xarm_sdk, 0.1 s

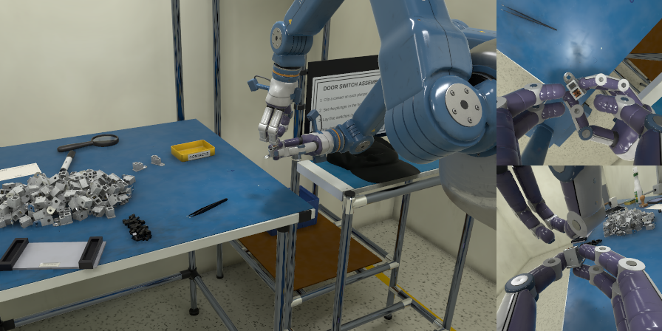R 582 168 124, 0 100 -1, 95 0 -31, 6, tips 0 -20 148, 12 8 146, -12 -1 142. L 580 173 157, 11 7 -99, 60 -80 1, 30, tips 0 24 130, 12 -23 131, -12 -23 131. Camera -349 734 564, 81 -43 -40, -46 -89 1
right.set_servo_cartesian([581.5, 167.6, 124.3, -91.4, -71.6, 1.4])
right.set_gripper_position(42)
right.move_thumb(0.0, -20.0, 148.4)
right.move_index(11.5, 7.6, 146.2)
right.move_middle(-11.5, -0.9, 141.8)
left.set_servo_cartesian([580.2, 172.9, 157.2, 179.3, -7.2, 37.1])
left.set_gripper_position(202)
left.move_thumb(0.0, 24.3, 129.9)
left.move_index(11.5, -22.6, 130.7)
left.move_middle(-11.5, -22.9, 131.0)

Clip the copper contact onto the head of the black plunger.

right.set_servo_cartesian([581.5, 167.5, 124.4, -91.3, -71.6, 1.4])
right.set_gripper_position(47)
right.move_thumb(0.0, -21.0, 148.4)
right.move_index(11.5, 4.0, 144.8)
right.move_middle(-11.5, 0.1, 141.8)
left.set_gripper_position(204)
left.move_thumb(0.0, 24.9, 129.7)
left.move_index(11.5, -22.3, 130.9)
left.move_middle(-11.5, -22.5, 131.1)
